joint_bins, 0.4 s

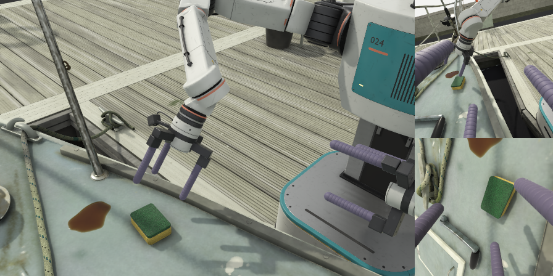R joints 111 56 61 115 41 71 83, 690 -245 612, 57 -6 -82, -46 -85 -26, 116. L joints 139 55 24 119 50 -58 69, 515 94 762, -1 -100 -10, -100 1 2, 116. Torso joints 392. Camera 1066 307 1193, -57 -59 -57, -72 69 0

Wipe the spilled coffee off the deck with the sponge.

118 118 129 113 131 124 137 255 128 128 128 128 128 128 128 255 128
